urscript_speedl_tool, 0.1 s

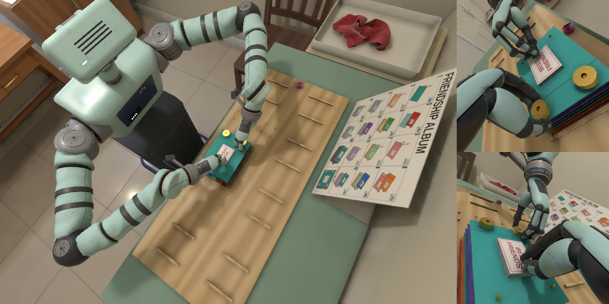R -119 685 240, 26 88 41, 89 -38 25, 0, tips 12 35 103, 18 42 105, 3 41 104. L -34 692 307, 0 100 1, 40 -1 91, 30, tips 12 -17 104, 18 -61 106, 3 -59 105. Base. Camera 1551, -12 93 36, 99 13 0

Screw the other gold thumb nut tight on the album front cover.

speedl(in_tool([0.000, 0.000, 0.000, 0.00, 0.00, 0.00]), a=5) # right
rq_move(255) # right
set_thumb([0.000, 0.000, 0.000]) # right
set_index([0.000, 0.000, 0.000]) # right
set_middle([0.000, 0.000, 0.000]) # right
speedl(in_tool([-0.002, 0.005, 0.001, -0.02, -0.06, -1.27]), a=5) # left
rq_move(195) # left
set_thumb([0.000, 0.000, 0.000]) # left
set_index([0.000, 0.000, 0.000]) # left
set_middle([0.000, 0.014, -0.004]) # left
set_base([0.000, 0.000, 0.00])
